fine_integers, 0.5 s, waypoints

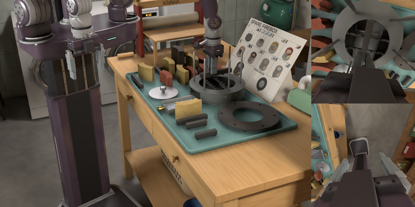R 327 -125 303, 0 0 -100, 0 -100 0, 94. L 268 501 123, 0 0 -100, 97 -26 0, 15. Base. Camera 1486 -644 792, -74 50 -45, 58 81 -4
32696,-12451,30349,31394,2,-34,9400,26820,50075,12334,-24917,-19086,-61,1469,0,0,0

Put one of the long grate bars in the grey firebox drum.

32680,-12498,30350,31406,1,-18,9400,26839,50138,10735,-25048,-19004,-68,37,23,-1,-7
